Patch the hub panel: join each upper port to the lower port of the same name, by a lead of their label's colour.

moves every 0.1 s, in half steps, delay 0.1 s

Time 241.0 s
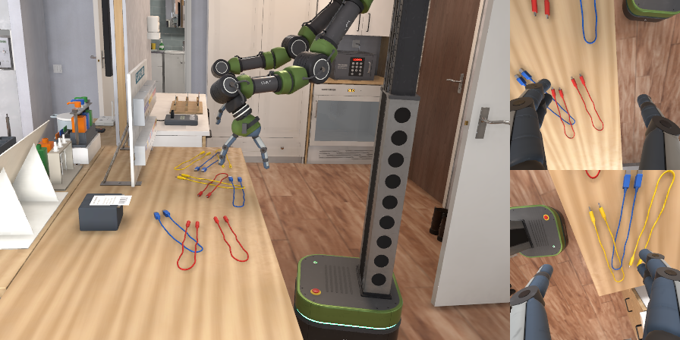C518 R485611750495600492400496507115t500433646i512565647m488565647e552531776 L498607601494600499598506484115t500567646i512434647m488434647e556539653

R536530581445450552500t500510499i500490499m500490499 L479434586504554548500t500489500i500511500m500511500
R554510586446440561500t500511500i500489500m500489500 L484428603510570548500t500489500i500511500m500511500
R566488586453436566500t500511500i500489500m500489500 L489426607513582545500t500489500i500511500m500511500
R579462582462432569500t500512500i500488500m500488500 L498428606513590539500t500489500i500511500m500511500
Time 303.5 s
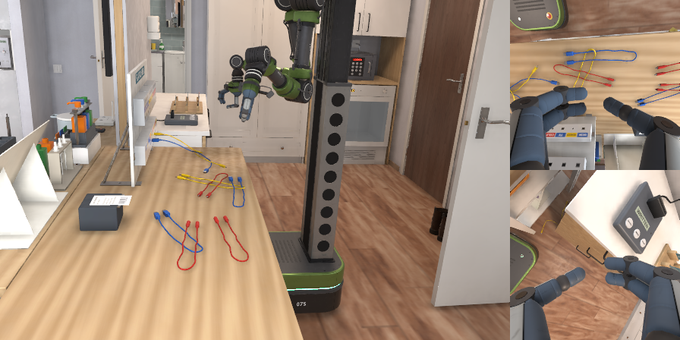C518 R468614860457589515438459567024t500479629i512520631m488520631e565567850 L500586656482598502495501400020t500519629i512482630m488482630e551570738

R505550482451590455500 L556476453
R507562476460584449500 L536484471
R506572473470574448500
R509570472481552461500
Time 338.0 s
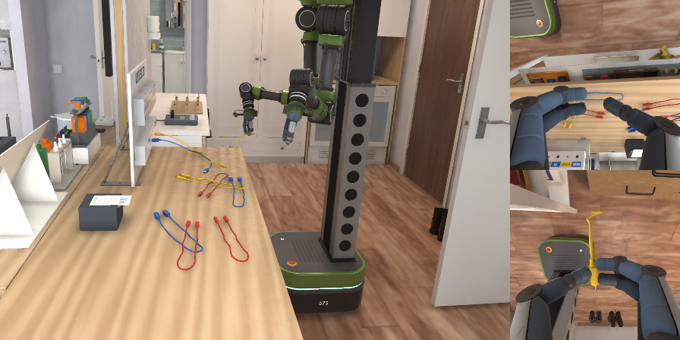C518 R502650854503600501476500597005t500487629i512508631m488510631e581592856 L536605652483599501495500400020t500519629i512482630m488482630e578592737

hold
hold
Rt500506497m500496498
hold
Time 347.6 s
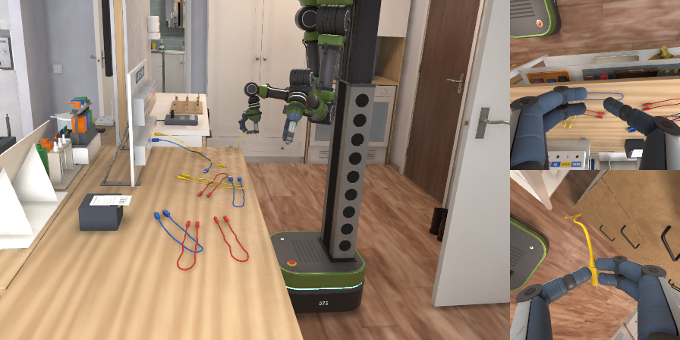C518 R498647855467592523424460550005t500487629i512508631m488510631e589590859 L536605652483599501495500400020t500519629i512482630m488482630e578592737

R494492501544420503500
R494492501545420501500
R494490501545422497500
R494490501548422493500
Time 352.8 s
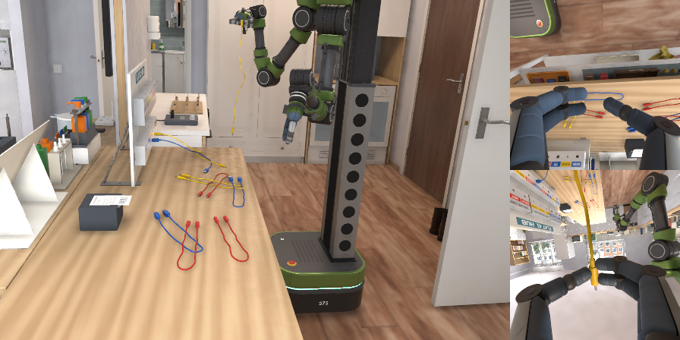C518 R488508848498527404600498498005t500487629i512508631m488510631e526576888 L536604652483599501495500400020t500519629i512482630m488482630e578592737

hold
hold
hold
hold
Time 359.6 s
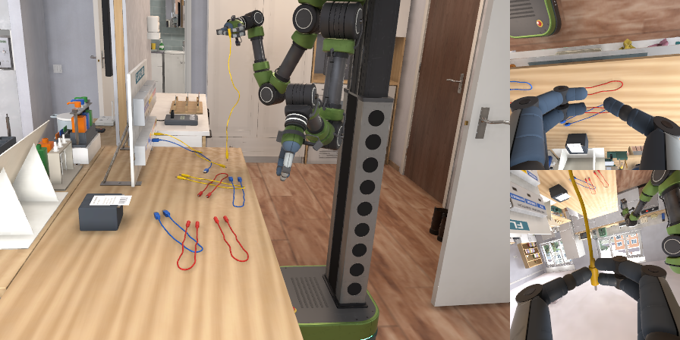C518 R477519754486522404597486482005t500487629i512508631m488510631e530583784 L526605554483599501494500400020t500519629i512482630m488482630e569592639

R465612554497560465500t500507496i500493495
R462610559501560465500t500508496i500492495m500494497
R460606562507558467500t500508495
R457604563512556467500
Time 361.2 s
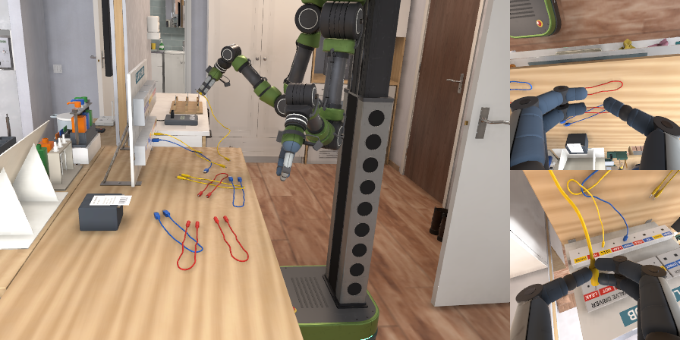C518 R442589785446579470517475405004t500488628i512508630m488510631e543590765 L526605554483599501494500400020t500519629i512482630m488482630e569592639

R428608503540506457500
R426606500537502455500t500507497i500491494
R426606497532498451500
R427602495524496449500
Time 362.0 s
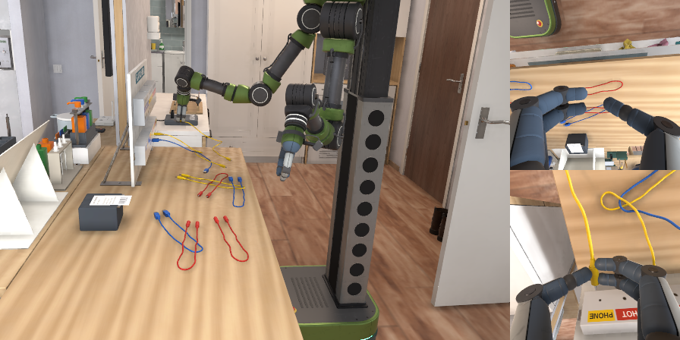C518 R420622786494600500510500400004t500488628i512508630m488510631e511577763 L526605554483599501494500400020t500519629i512482630m488482630e569592639

R435522493500500493500
R438514493
R454508494
R470504495
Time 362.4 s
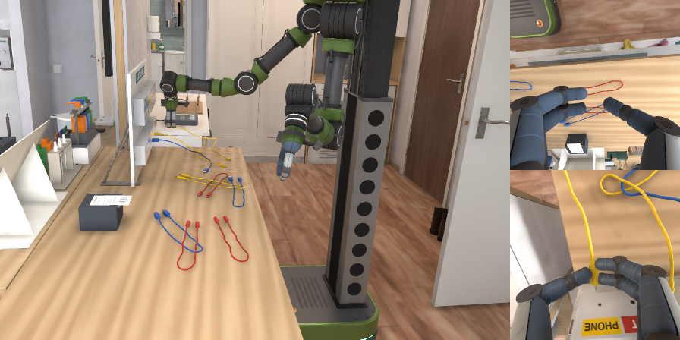C518 R410628785503600500510499401004t500488628i512508630m488510631e496566763 L526605554483599501494500400020t500519629i512482630m488482630e569592639

hold
hold
hold
hold
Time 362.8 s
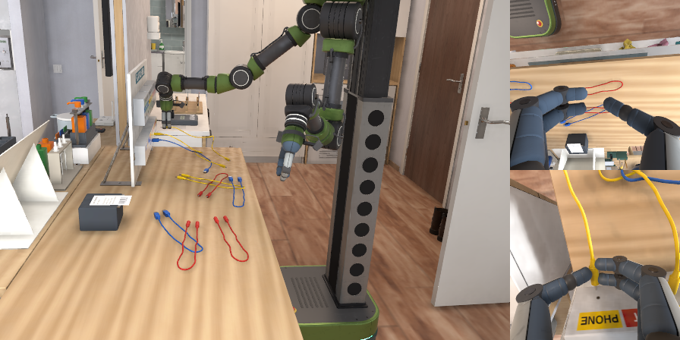C518 R406628785502600500510499400004t500488628i512508630m488510631e492561763 L526605554483599501494500400020t500519629i512482630m488482630e569592639

R502498501
hold
hold
R496498499501500503500
R491498499501500506500
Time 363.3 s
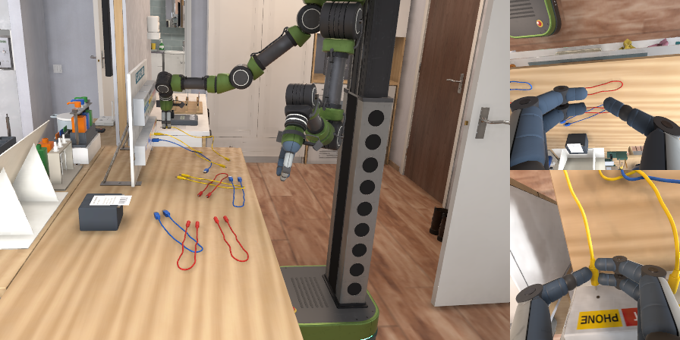C518 R405628785502600500510499401004t500488628i512508630m488510631e492561763 L526605554483599501494500400020t500519629i512482630m488482630e569592639

R486498496500500507500
R486498496499500509500
R486500496499500509500
R489504498500500507500
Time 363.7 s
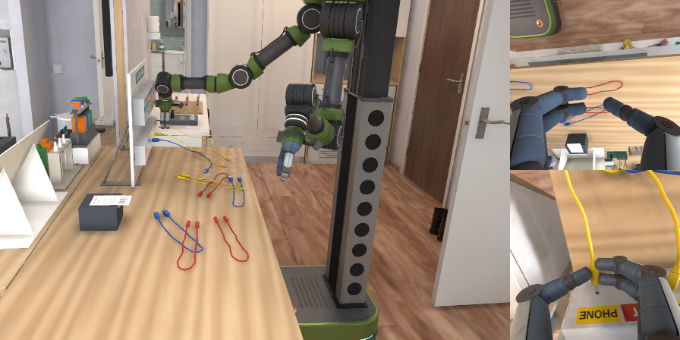C518 R403628784499600500510500401004t500488628i512508630m488510631e492561763 L526605554483599501494500400020t500519629i512482630m488482630e569592639

R494506498501500506500
R496506499499500504500
R496504499499500504500
R497502501
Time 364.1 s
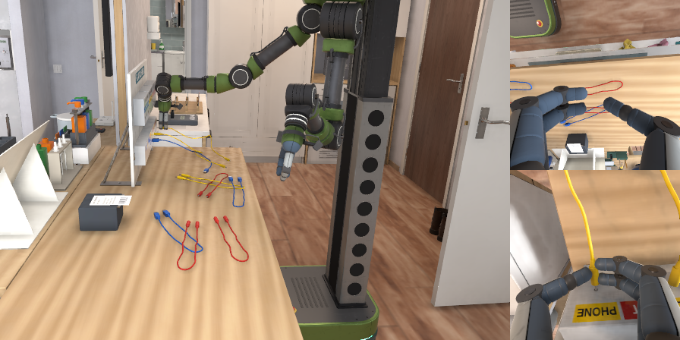C518 R401629784495600500510500401004t500488628i512508630m488510631e491560762 L526605554483599501494500400020t500519629i512482630m488482630e569592639

R497498501
R497496501499500504500
R496496499
R493496500498500506500
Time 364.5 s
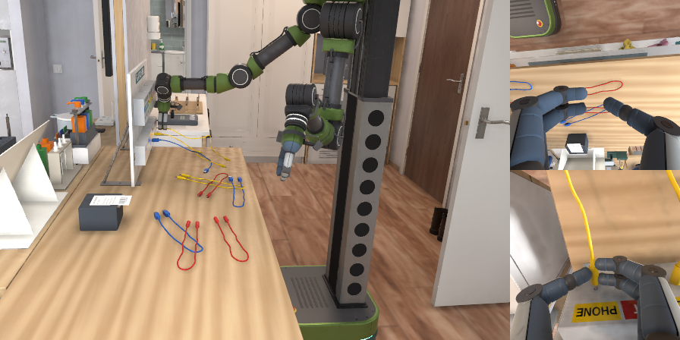C518 R400629784494600500510500401004t500488628i512508630m488510631e491561762 L526605554483599501494500400020t500519629i512482630m488482630e569592639

hold
hold
hold
hold
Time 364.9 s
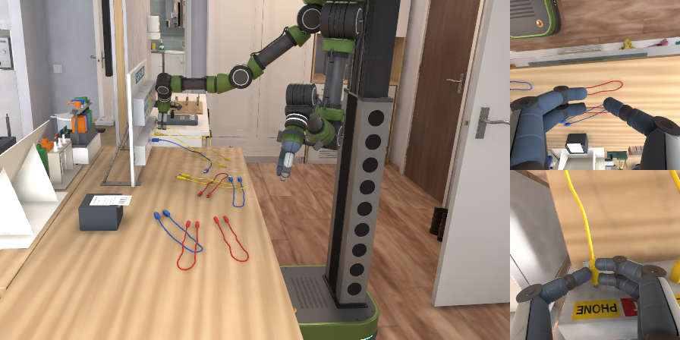C518 R400629784492600499510500401004t500488628i512508630m488510631e492561763 L526605554483598501494500400020t500519629i512482630m488482630e569592639

R488496500499500504500t500513492i500487491m500489493
R482496498500500507500t500520485i500481486m500483489
R478496497500500507500t500520484i500480485m500482488
R478496497t500519486
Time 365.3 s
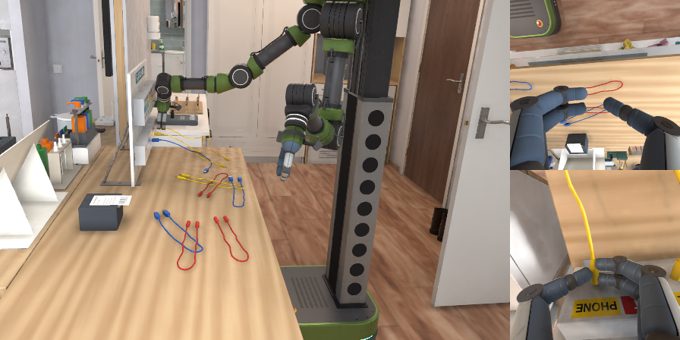C518 R399629783490600499510500400003t500489627i512509630m488510631e491560763 L526605554483599501494500400020t500519629i512482630m488482630e569592639

R478494497t500517488i500479484m500481487
R484494499
R493494500
R497494501
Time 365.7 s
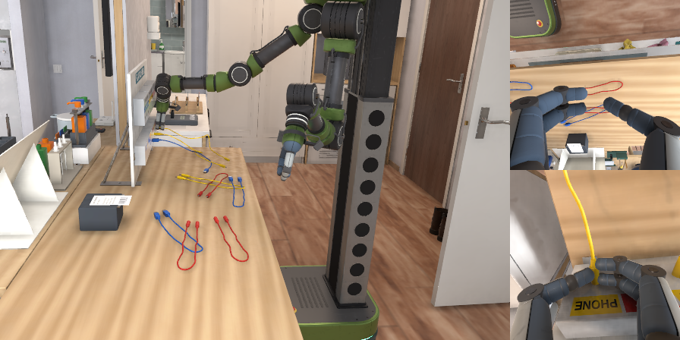C518 R397630783489599499510500400002t500490626i512509630m488510631e490558763 L526604554483598501493500400020t500519629i512482630m488482630e569592639

R500494500t500519486i500481487
hold
hold
hold
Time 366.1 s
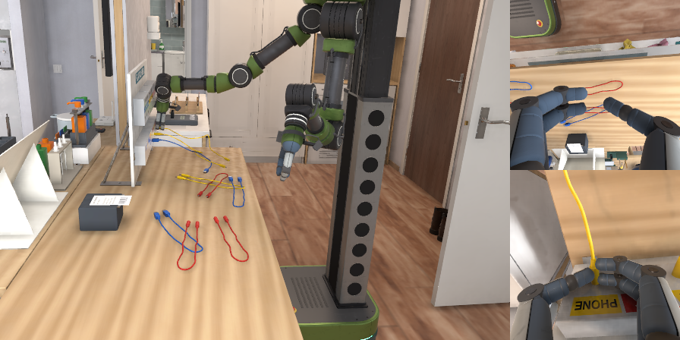C518 R397630783489599499510500401001t500490626i512509630m488510631e491560762 L526605554483599501494500400020t500519629i512482630m488482630e569592639

hold
Rt500514490i500485491m500485491
Rt500505497i500494497m500495497
Rt500499500i500501500m500501500
Rt500498500i500502500m500502500
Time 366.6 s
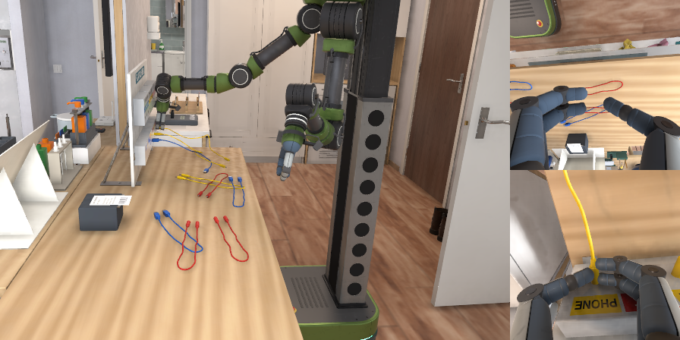C518 R397629783488599499510500401002t500490626i512509631m488510631e491560762 L526605554483598501494500400020t500519629i512482630m488482630e569592639

Rt500497500i500503500m500503500
Rt500496500i500504500m500504500
Rt500492502i500509500m500509500
R500498500t500492503i500507500m500510500
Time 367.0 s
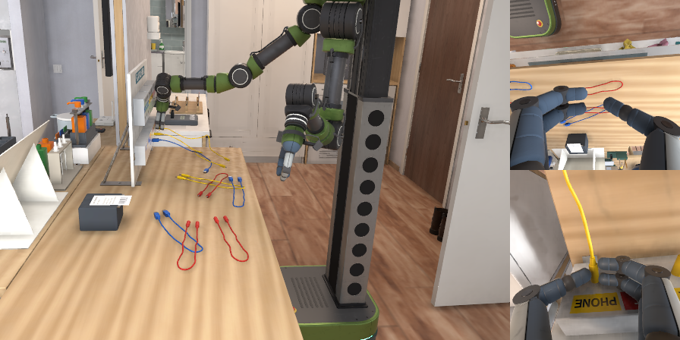C518 R397629783488599499510500401010t500486626i512513631m488512631e491560762 L526605554483599501494500400020t500519629i512482630m488482630e569592639

Rt500496503m500510500
Rm500507500
R503494499m500505500 L499500504
R519478500 L492498526500502500500
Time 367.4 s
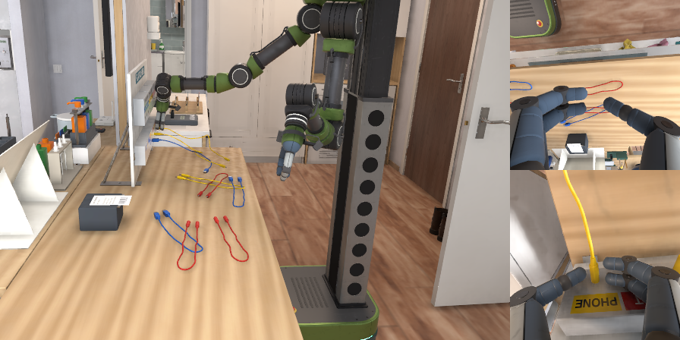C518 R397629783488599499510500401022t500480629i512519631m488521630e491560763 L526605554483598501494500400020t500519629i512482630m488482630e569592639

R541460503 L481498555500506500500
R574446508m500499501 L469496587501516503500
R602440512500496500500m500496501 L460496612501526503500
R624444512498484503500m500496500 L454496632501536506500
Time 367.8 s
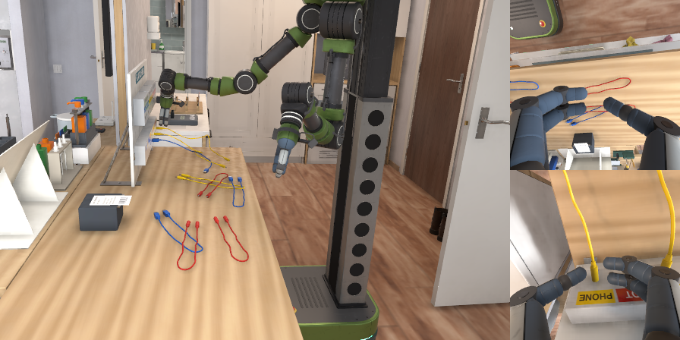C518 R403623784488599499510500401023t500480630i512519631m488523631e497566762 L522604563483598502489500401020t500519629i512482630m488482630e571592643

R637448510498470506500 L448496645501546506500
R647450510496454509500m500498500 L444496652503554507500
R654448510496440514500m500499500 L443496654504560505500
R659444508494426517500 L442496655504564505500
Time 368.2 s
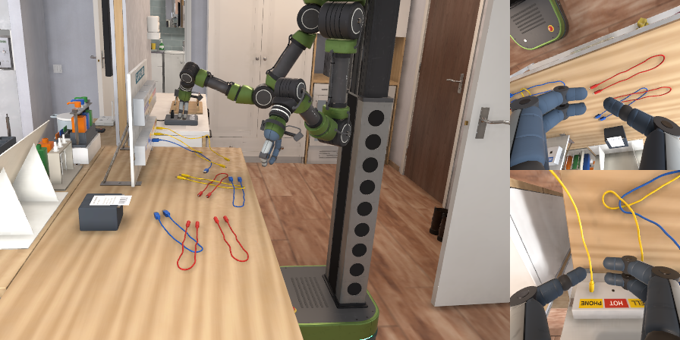C518 R424615785484599495527500404021t500480630i512519631m488519631e518581763 L514604586481598507465500406020t500519629i512482630m488482630e578592654

R662442508491420518500 L442496655506568506500
R661440505489420517500 L442496655506570506500
R657440505487424516500 L442496655507572507500
R641444504490436512500 L442496655507570507500
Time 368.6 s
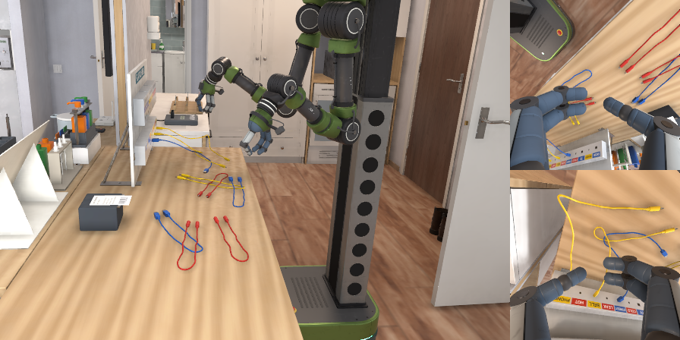C518 R449606786480596482564499423021t500480630i512519631m488519631e544590763 L504603610483597515434500425020t500519629i512482630m488482630e586591658

R623450502492450509500 L439496656508570505500
R600460501494468506500 L439498656508568505500
R577470500496482502500 L439498656508564503500
R548482500 L440496654508558503500
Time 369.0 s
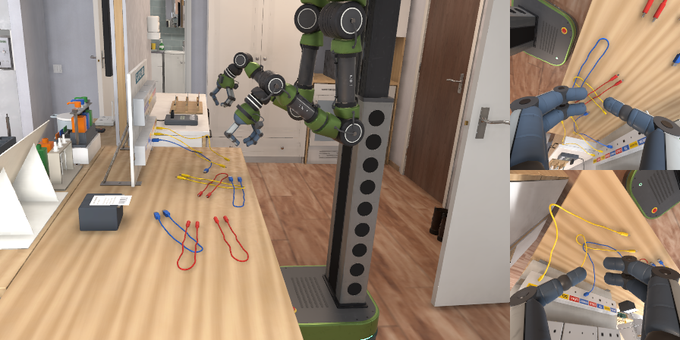C518 R468599786481594473582500442021t500480630i512519631m488519631e558592761 L495603635488596524411500455020t500519629i512482630m488482630e588591655

R526490500 L442496651508552503500
R512496500 L447496640508544503500
L452496624506534502500
L463496600503522502500
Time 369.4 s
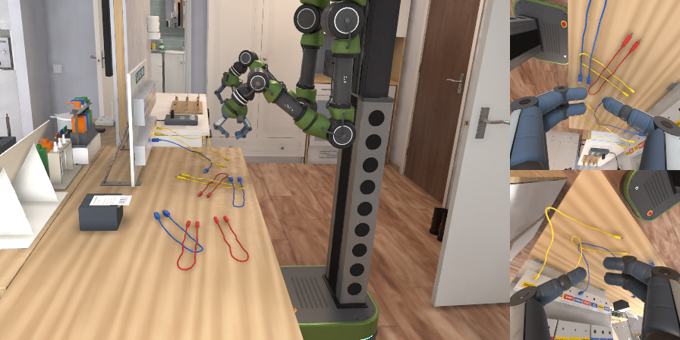C518 R473597786481594472583500444021t500480630i512519631m488519631e561592759 L486603658495596529402500481020t500519629i512482630m488482630e582592650

L471496577
L483496548502506501500
hold
hold
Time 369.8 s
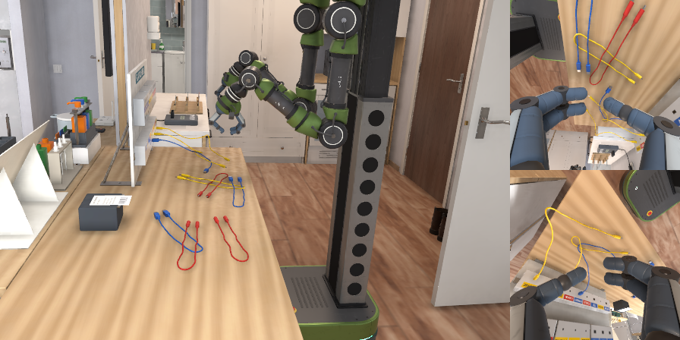C518 R473597787481594472583500444021t500480630i512519631m488519631e562592759 L481602670497595530401500489020t500519629i512482630m488482630e575592649

hold
hold
hold
B500502500
B501509500
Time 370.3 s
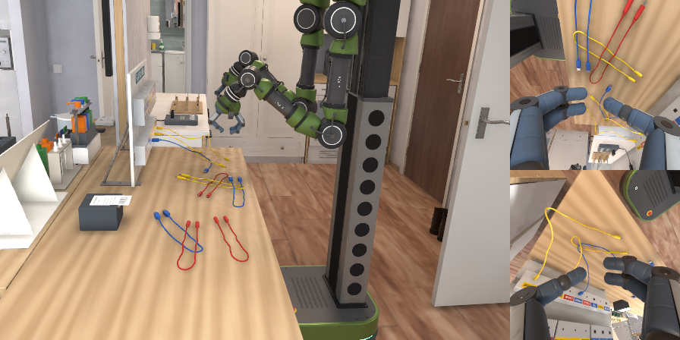C518 R473597786482594472583500444021t500480630i512519631m488519631e561592759 L481602671497595530401500489020t500519629i512482630m488482630e574592649

B502519501
L502500494 B502529501
B503537501
B503545501
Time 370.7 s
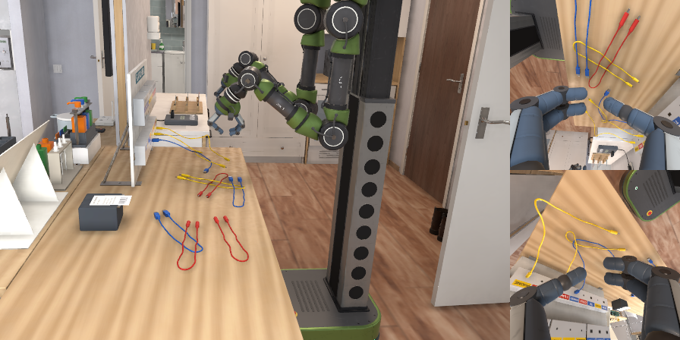C518 R473597778482594471583499444021t500480630i512519631m488519631e562592752 L481602662497595530401500489020t500519629i512482630m488482630e575592642

B504552501
B504558501
B505563502
B505566502
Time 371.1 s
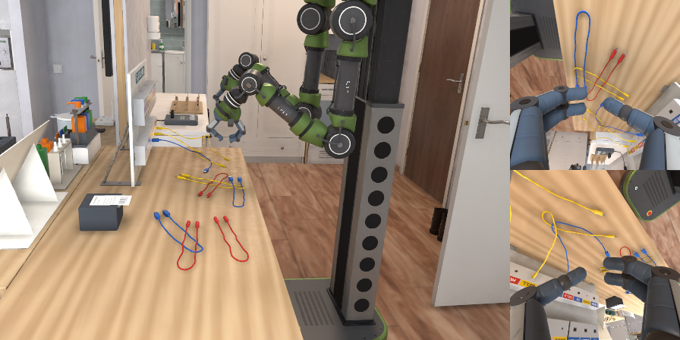C518 R473597753482594472583499445021t500480630i512519631m488519631e562592730 L482602637497595530401500488020t500519629i512482630m488482630e576592619

B505567502
B505567502
B505566502
B505563501
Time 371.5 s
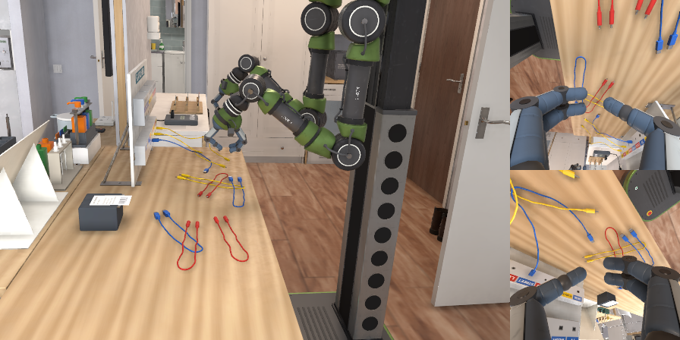C518 R474597722482594472584500445021t500480630i512519631m488519631e563592700 L483602606496595530401500488020t500519629i512482630m488482630e577592590

B505559501
B505554501
B504548502
B503540501
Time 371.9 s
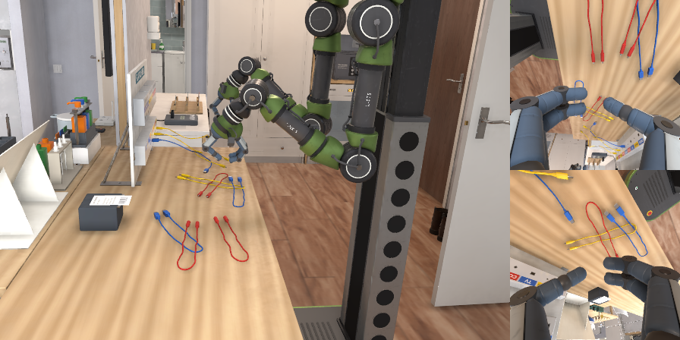C518 R475597696482594472584500445021t500480630i512519631m488519631e564592673 L485602580496595531401500487020t500519629i512482630m488482630e578592563

B502531501
B502522501
B501513501
hold
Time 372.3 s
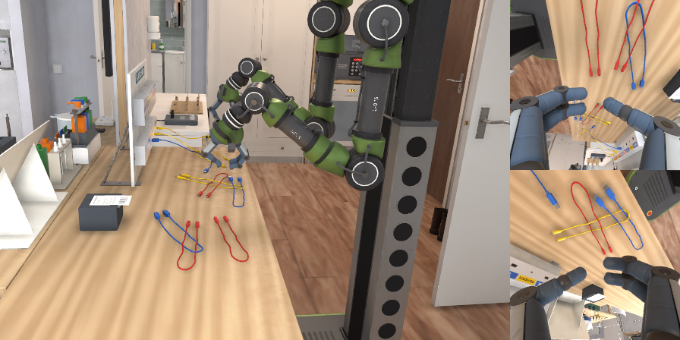C518 R475597683482594472584500446021t500480630i512519631m488519631e564592659 L485602567496595531401500487020t500519629i512482630m488482630e579592549

hold
hold
hold
hold
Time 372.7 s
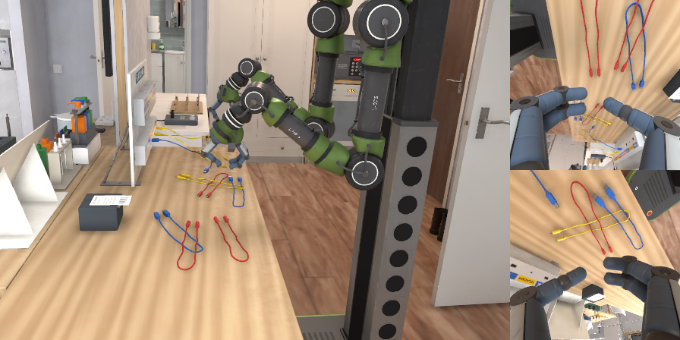C518 R475597684482594471584500446021t500480630i512519631m488519631e564592658 L485602568496595530401500487020t500519629i512482630m488482630e579592548

hold
L491518503
L478540511497500501500
L460564519493502500500
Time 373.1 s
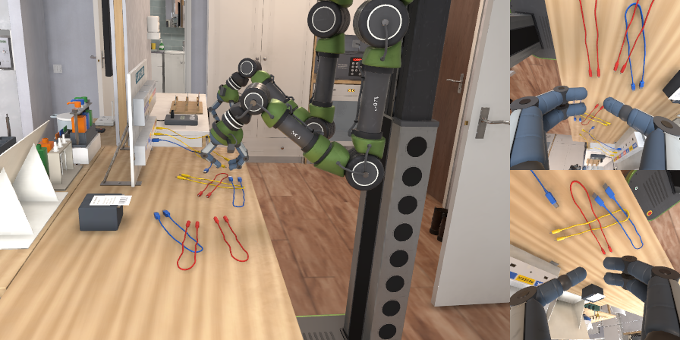C518 R475597683482594472584500446021t500480630i512519631m488519631e564592658 L485603568496595530401500487020t500519629i512482630m488482630e579592548

L449582526487502501500
L439600529482504502500
L435612531477506501500
L437616532474506502500
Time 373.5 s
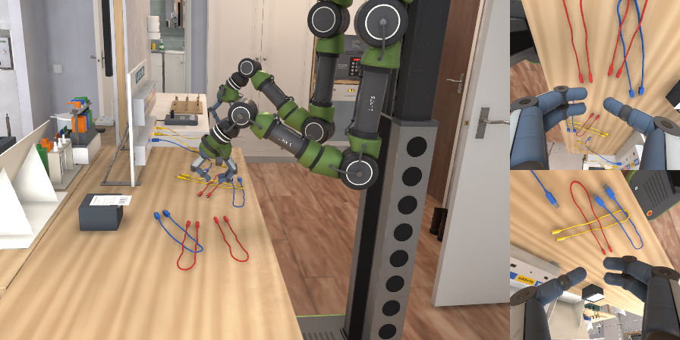C518 R475597683482594471584500446021t500480630i512519631m488519631e564592658 L476617572497597523401500488020t500519629i512482630m488482630e576592548

L444616529476506503500
L455608523482504502500
L469598517487502501500
L482576509
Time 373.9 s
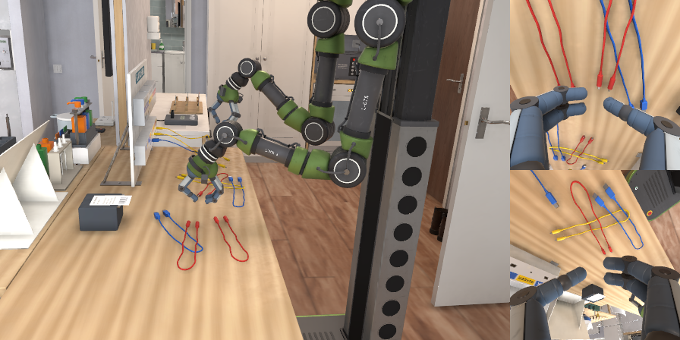C518 R475597683482594471584500446021t500480630i512519631m488519631e564592658 L466637576497599511400498492020t500519629i512482630m488482630e569592550

L492556504
L497536501
L501522498
L501512498
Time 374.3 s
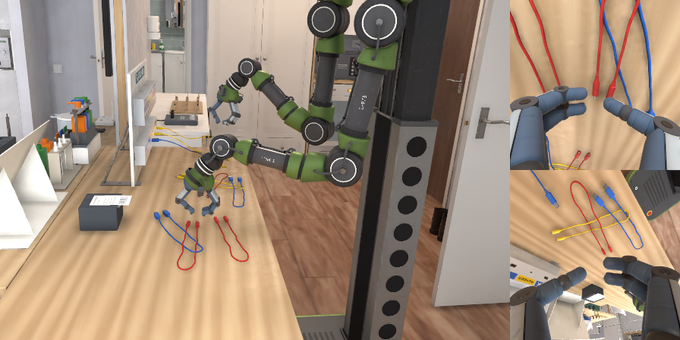C518 R475597683482594471584500446021t500480630i512519631m488519631e564592658 L465644577497600509400498492020t500519629i512482630m488482630e568592551

hold
hold
hold
hold
L498520503t500498500i500501500m500501500
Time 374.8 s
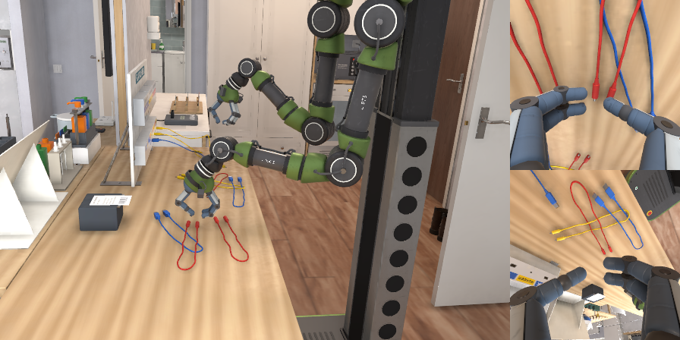C518 R475597683482594471584500446021t500480630i512519631m488519631e564592658 L465646576497600509400498492020t500519629i512482630m488482630e568592551

L494538508501500503500t500493497i500505498m500505498
L494544508t500497499i500502499m500502499
L497534505t500492496i500506498m500507498
L500524500t500502502i500499501m500499501
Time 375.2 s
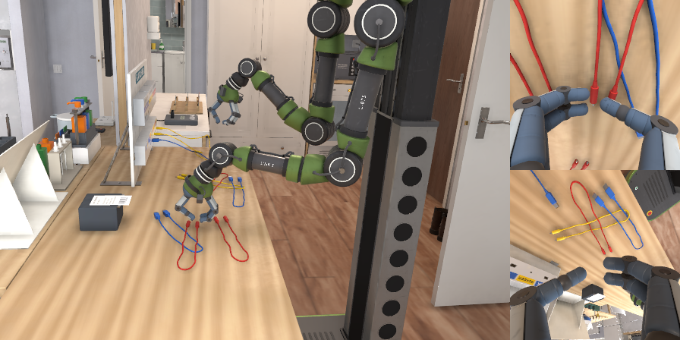C518 R475597683482594471584500446021t500480630i512519631m488519631e564592658 L464651578496599510400497492013t500515628i512485629m488485629e567592551

L503520499
L507516500
L510512500
L512508501
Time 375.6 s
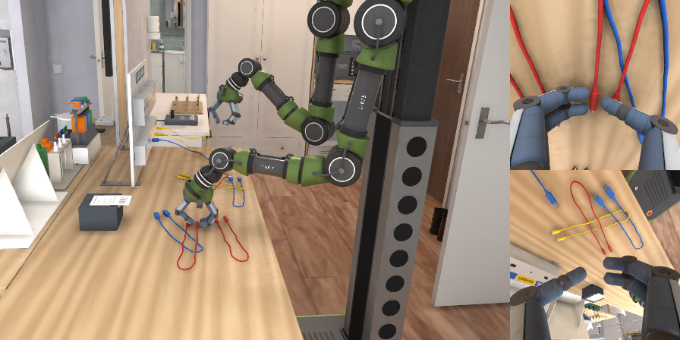C518 R475597683482594471584500446021t500480630i512519631m488519631e564592658 L464654578496599510400497492015t500517629i512484630m488484630e567592551

L513506502
L513506502
L514506500
L510506500
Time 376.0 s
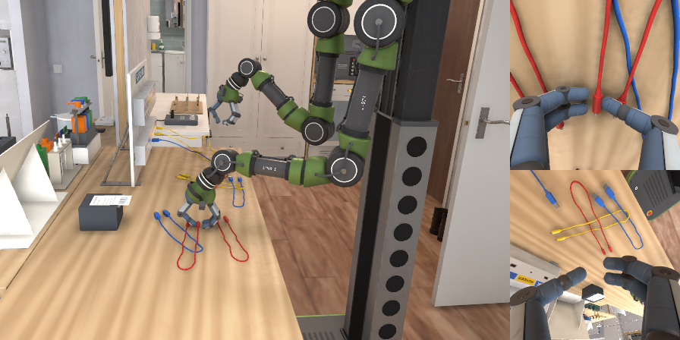C518 R475597683482594471584500446021t500480630i512519631m488519631e564592658 L466655578496599510400497492016t500517629i512484630m488484630e569592551

L508506498
L506506499
Li500500501
hold
L506506499i500499501
hold
Lt500501501
Li500499502
hold
Lt500496500i500503501m500504500
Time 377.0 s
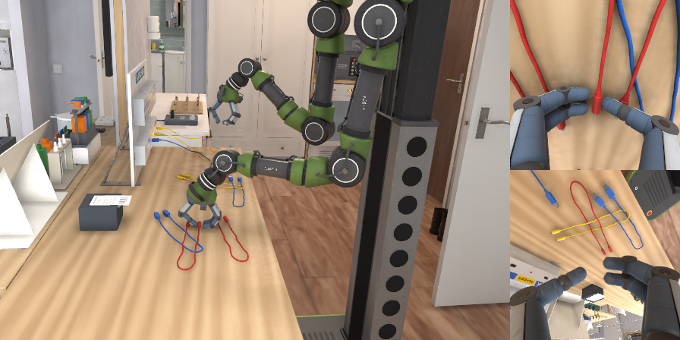C518 R475597683482594471584500446021t500480630i512519631m488519631e564592658 L467655578495599510400496492016t500517629i512484630m488484630e569592551

Li500504501
Lt500495500i500504500m500505500
Lt500496501i500504501m500505501
Lt500501500i500499500m500500501
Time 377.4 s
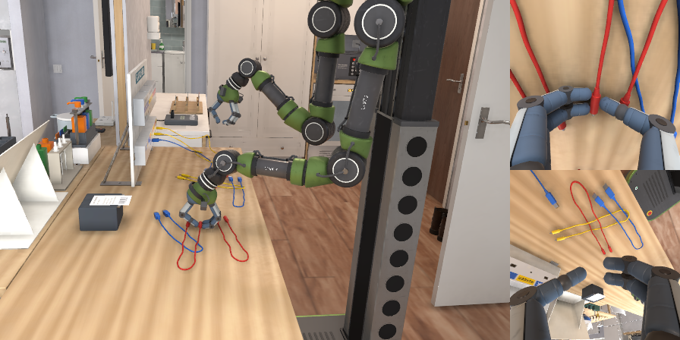C518 R475597683482594471584500446021t500480630i512519631m488519631e564592658 L467655578495599509400496492009t500514629i512488630m488487630e569592551

Lt500499499i500501500m500501499
Lt500497498i500502499m500502498
Lt500495498i500503499m500504497
Lm500503498
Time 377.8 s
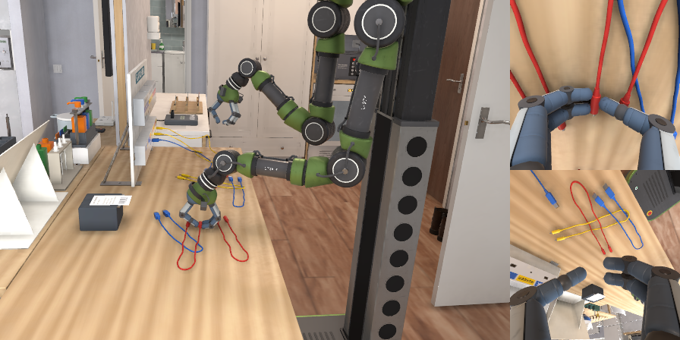C518 R475597683482594471584500446021t500480630i512519631m488519631e564592658 L467656578495599510400496492008t500514629i512488630m488488631e569592551

L503496499
L504486498
L503476499
L503468499t500497499
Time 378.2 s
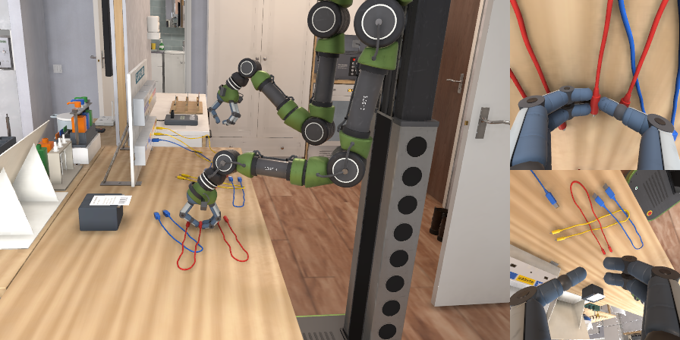C518 R475597683482594471584500446021t500480630i512519631m488519631e564592658 L467655578496599509400497492007t500512628i512488630m488488630e570592551

L503464499t500498499m500502499
L503464499i500502499
L503466499
L501470498
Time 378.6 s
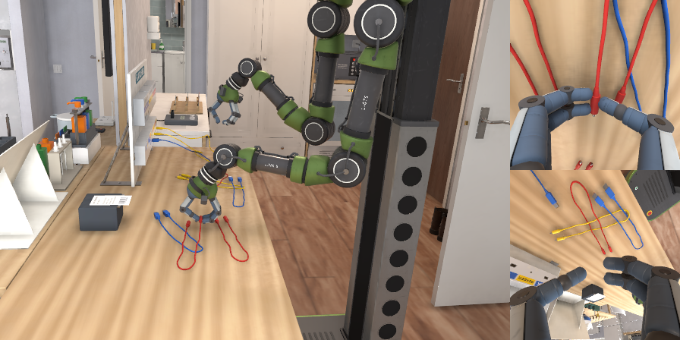C518 R475597683482594471584500446021t500480630i512519631m488519631e564592658 L467650578496599510400497492007t500513629i512488630m488488630e570592550

L501476498
L501482498
hold
hold
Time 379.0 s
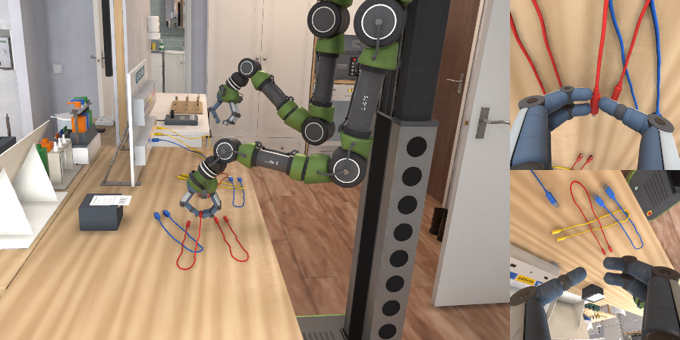C518 R475597683482594471584500446021t500480630i512519631m488519631e564592658 L467646578496599510400497492007t500513629i512488630m488488630e570592550

hold
hold
L499472497500496500500t500496498i500503499m500503499
L493446493503488499500t500494497i500504498m500504498
L481420485507468500500
